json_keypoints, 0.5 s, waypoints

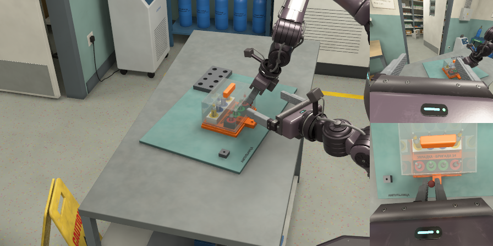R 471 -166 138, 40 -14 -90, -32 -95 0, 14. L 423 221 375, 73 -68 -7, -69 -73 -3, 110. Base. Camera 454 1279 1087, 14 -80 -59, -99 -13 -5
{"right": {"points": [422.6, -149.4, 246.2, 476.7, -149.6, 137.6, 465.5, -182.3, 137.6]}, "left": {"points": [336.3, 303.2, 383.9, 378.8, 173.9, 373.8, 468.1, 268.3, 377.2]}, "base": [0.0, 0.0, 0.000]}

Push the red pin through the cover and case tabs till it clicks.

{"right": {"points": [417.3, -162.5, 174.4, 468.2, -172.1, 65.7, 460.9, -190.8, 65.8]}, "left": {"points": [338.1, 302.9, 383.6, 380.6, 173.6, 373.3, 469.9, 268.1, 376.7]}, "base": [-0.1, 0.0, 0.000]}
